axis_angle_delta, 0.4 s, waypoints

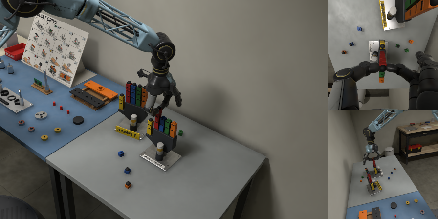R 795 -113 211, 4 2 -100, 82 57 5, 12, tips 0 -19 156, 30 95 176, 0 15 159, -30 95 176. Base. Camera 399 -1164 1022, 30 76 -58, 94 -32 7

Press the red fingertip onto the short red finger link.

position: 0.0 0.0 0.4; gripper: 0.0; thumb: 0.0 0.3 -0.2; index: 0.0 -0.1 -0.1; middle: 0.0 -0.7 -0.2; ring: 0.0 0.0 0.0
base: 0.0 0.0 0.0
